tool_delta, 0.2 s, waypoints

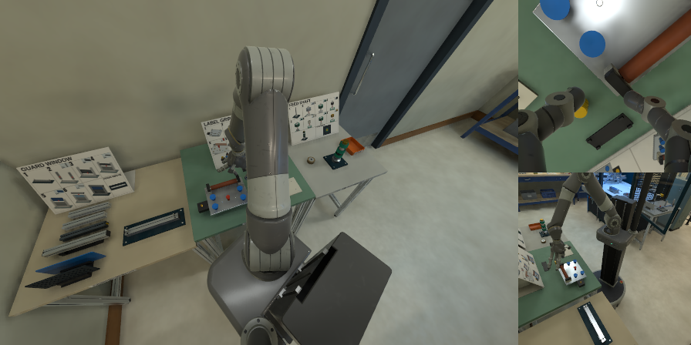R -99 759 558, -2 100 -1, -91 -2 41, 44, tips 0 -35 176, 30 120 161, 0 32 178, -30 125 157. Base. Head -45 53. Camera 885, 0 80 60, 100 0 0

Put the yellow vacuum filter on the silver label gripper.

R456477503501498504501t500500500i500505495m500501501r500500500 B500500500
